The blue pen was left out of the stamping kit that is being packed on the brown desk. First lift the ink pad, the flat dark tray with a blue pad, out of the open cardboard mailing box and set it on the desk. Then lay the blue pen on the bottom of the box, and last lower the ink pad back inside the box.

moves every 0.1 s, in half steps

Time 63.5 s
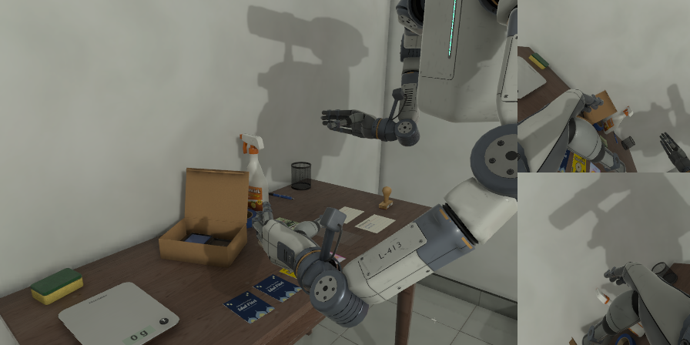C517 R549546532400501502502488599096t515488623i521606624m504606625r487607622l472604602e611498539 L516570415532495595595505468096t515512623i521394624m504394625r487393622l472396602e572532355

hold
Rm500498500
Ri498500500m500481499r500489501l500498501
Ri496500500m500456485r500458494l502476507
Ri495500500m502444462r502436467l506446496
Rm502457456r503448447l507438468
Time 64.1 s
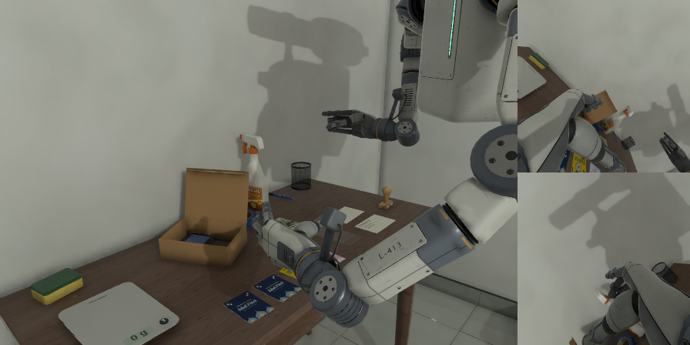C517 R549546532400501502502488599081t515488623i518606624m504563610r488564615l474579609e611498539 L516570415532495595595505468096t515512623i521394624m504394625r487393622l472396602e572532355

Ri498500500m502481468r502477454l504461454
Rr501497475l502488462
Rm500499494r500500493l500501483
Rm500500495r500499497
R494500498502496499500 L497498497
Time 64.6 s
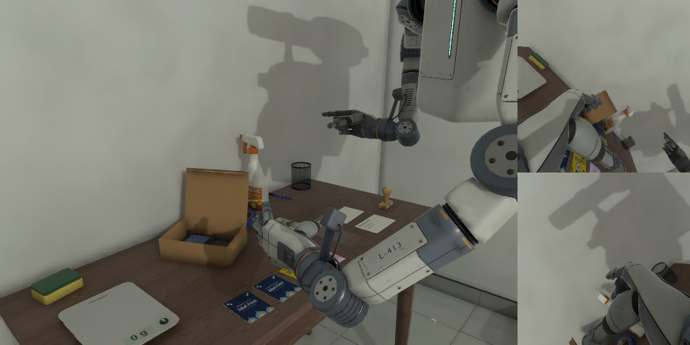C517 R549546532400501502501488599071t515488623i516605624m506543575r490540567l478539561e611498539 L516570415532495595595505468096t515512623i521394624m504394625r487393622l472396602e572532355

R486500498505490497500t500501500i500499500l501500499 L492494493499498502500
R468498494509480497500t500505501i499496501 L484486485499496504500
R449496489516470495500t500505501 L475478478500492508500
R432496483525464493500t500505501i500496501 L467472471499490510500
R418496481532458491500i500497501 L461468463499490510500
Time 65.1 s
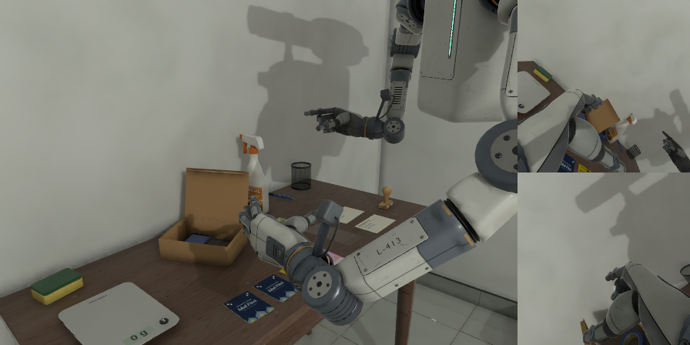C517 R536546528403508477476473593064t515493624i515601625m506544574r490540567l479539560e604495542 L509564409526497596596510474096t515512623i521394624m504394625r487393622l472396602e572531353

R412496479536458490500 L458466460498490512500
R409496476542458492500 L458466460498488512500
R413496476545462491500 L458464458498486512500
R417496477547466489500 L462462455498488512500
R421496478552466489500 L464460453498488512500
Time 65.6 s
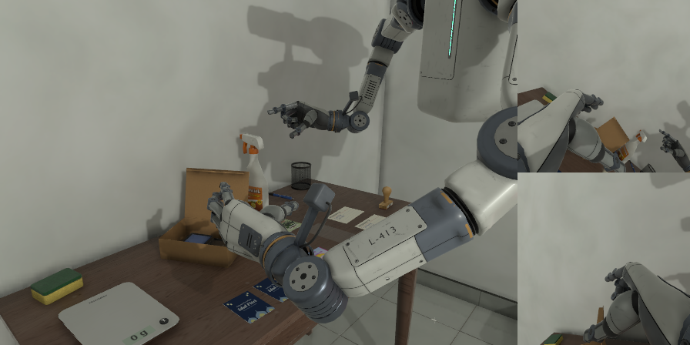C517 R515545522416529454446446564062t515494624i515599626m506544574r490540567l479539560e594490545 L499556399516501599597520484096t515512623i521394624m504394625r487393622l472396602e569527349

R429496480552468489500 L468460453498488512500
R435494480554470489500 L470460453498488512500
R441496480554472489500 L472462454496488511500
R443496481554474487500 L474464456497490510500
R444498479554476487500 L476468461498490508500
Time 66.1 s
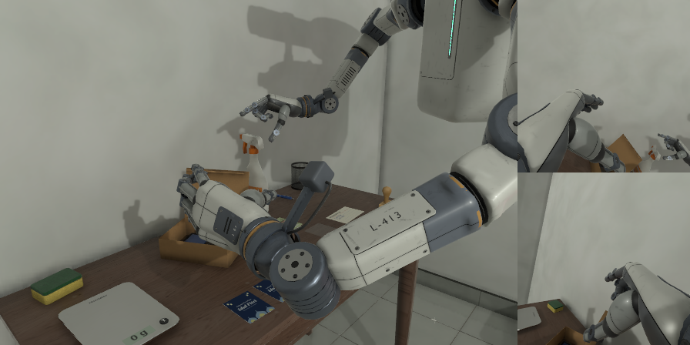C517 R496545516436564458426433509062t515494624i515599626m506544574r490540567l479539560e587483546 L489545386505505600595531494096t515512623i521394624m504394625r487393622l472396602e567523344

R437500474555482490500 L484476470498492506500
R428502474555490492500 L489484480500496506500
R435502472544496493500e513596479 L494492492
R453500475527500494500
R470500482518504497500 L500500500
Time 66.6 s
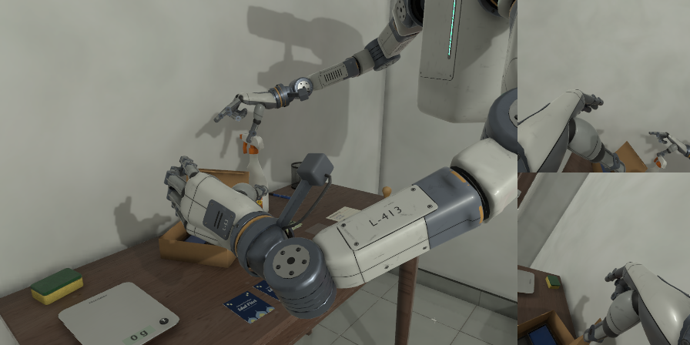C517 R481546511443580482422441480062t515494624i515599626m506544574r490540567l479539560e589501542 L487542382501505600594534497096t515512623i521394624m504394625r487393622l472396602e566522343

R476502489513506498500e516636421
R476508490514508496500
R472506489514506494500 L500502500
R465504485514510494500
R448506478516522488500
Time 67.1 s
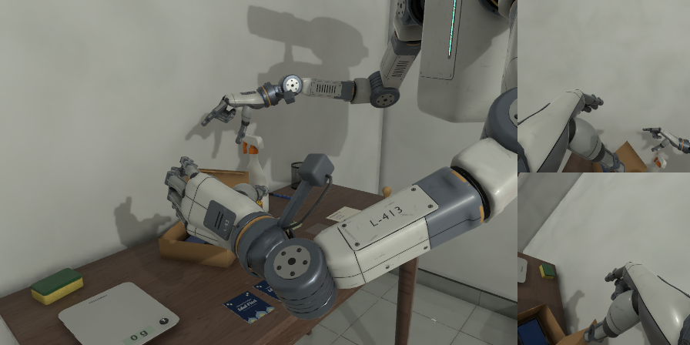C517 R472547508447585499417448478062t515494624i515599626m506544574r490540567l479539560e585525525 L487542382501505600594534497096t515512623i521394624m504394625r487393622l472396602e566521343

R435506472516532482500
R431502473510540474500
R436502478501544469500
R441502482494546465500
R450502485491542460500
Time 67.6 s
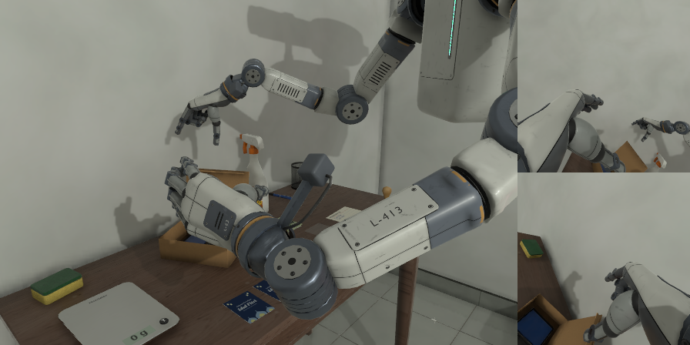C517 R456548503476596516404474512062t515494624i515599626m506544574r490540567l479539560e558532501 L487542382501505600594534497096t515512623i521394624m504394625r487393622l472396602e566521343

R459502490489534461500
R467502492490528465500
R478500495492518477500
R489498496496510486500
R496500501498506493500
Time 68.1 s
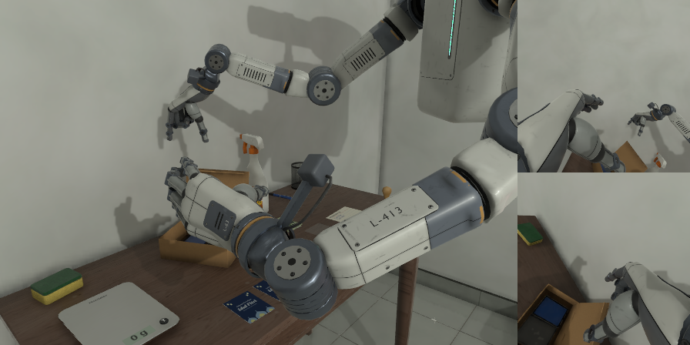C517 R451549501503599510405499532062t515494624i515599626m506544574r490540567l479539560e539519492 L487542382501505600594534497096t515512623i521394624m504394625r487393622l472396602e566521343

R498500499499502498500
hold
hold
R500502500
R500506500 L500506500
R499516502e501516498 L500516500e502516501
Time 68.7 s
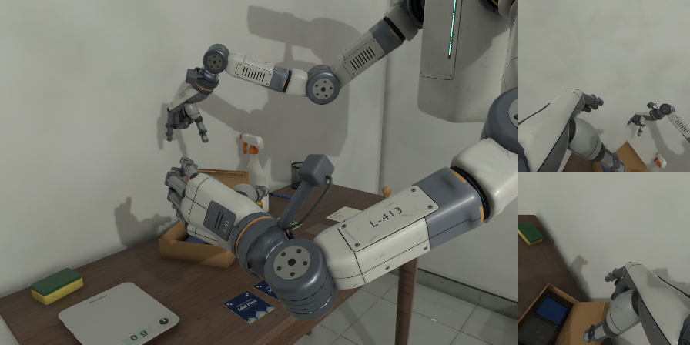C517 R451549501503599510405500532062t515494624i515599626m506544574r490540567l479539560e538518491 L487542382501505600594534497096t515512623i521394624m504394625r487393622l472396602e566522344

R500528500e501530498 L500526500e505530497
R500536500e500540500 L500536500e505540497
R500542500e500542500 L498544499e500542500
R499552502e502546501 L500554500e496546505
R500554500e502544499 L500552500e496546507
